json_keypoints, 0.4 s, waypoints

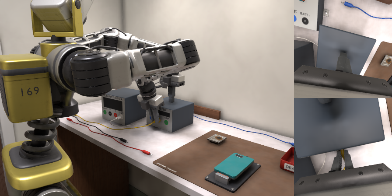R 446 67 54, 31 5 -95, 18 -98 0, 10. L 556 88 121, 2 0 -100, 20 -98 0, 0. Base. Camera -177 -770 435, 55 79 -26, 82 -57 0
{"right": {"points": [409.1, 60.4, 167.9, 443.5, 81.8, 53.9, 449.0, 52.2, 54.0]}, "left": {"points": [554.3, 87.6, 241.1, 558.1, 78.1, 121.2, 554.2, 97.7, 121.1]}, "base": [0.0, 0.0, 0.000]}

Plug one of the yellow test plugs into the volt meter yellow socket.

{"right": {"points": [410.6, 59.6, 166.1, 446.4, 87.0, 53.1, 453.7, 47.6, 53.0]}, "left": {"points": [553.3, 86.5, 224.1, 554.2, 77.3, 104.0, 550.2, 97.2, 104.2]}, "base": [-0.3, -0.1, 0.000]}
